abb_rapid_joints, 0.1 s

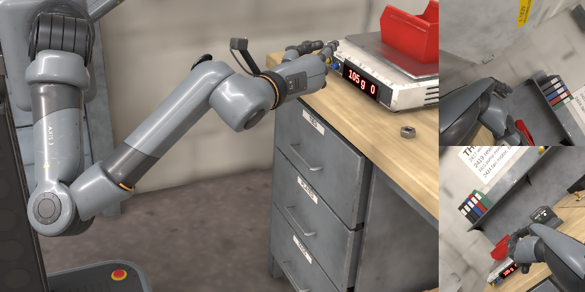R joints -15 33 36 135 90 -48 53, 488 -334 486, 42 90 -8, 90 -41 13, 0, tips 38 76 95, 29 106 123, 6 38 99, -12 35 102. L joints -18 35 35 123 -78 32 -133, 478 352 542, 58 -79 17, -80 -60 -3, 96, tips 17 13 122, 29 -106 124, 6 -107 125, -18 -107 121. Torso joints 575. Camera 25 -1214 854, 28 82 -50, 95 -32 -1
T_ROB_R: MoveAbsJ [-14.7,33.4,36.0,135.5,90.3,-48.0,52.5], vmax, fine, tool0;
T_ROB_R: g_MoveTo 0.0;
T_ROB_R: Set_thumb [38.2,76.4,95.3];
T_ROB_R: Set_index [29.1,106.0,123.5];
T_ROB_R: Set_middle [5.6,37.7,99.2];
T_ROB_R: Set_ring [-11.8,34.6,102.4];
T_ROB_L: MoveAbsJ [-18.0,34.6,35.0,122.6,-77.5,32.3,-133.2], vmax, fine, tool0;
T_ROB_L: g_MoveTo 96.0;
T_ROB_L: Set_thumb [16.8,12.6,122.0];
T_ROB_L: Set_index [29.1,-105.9,123.5];
T_ROB_L: Set_middle [5.6,-106.9,124.6];
T_ROB_L: Set_ring [-18.0,-107.0,121.0];
Set_torso [574.9];

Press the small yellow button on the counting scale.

T_ROB_R: MoveAbsJ [-13.4,35.6,28.0,137.4,79.6,-44.5,52.0], vmax, fine, tool0;
T_ROB_R: Set_thumb [38.2,76.5,95.3];
T_ROB_R: Set_middle [5.6,31.7,89.2];
T_ROB_R: Set_ring [-11.8,26.6,92.4];
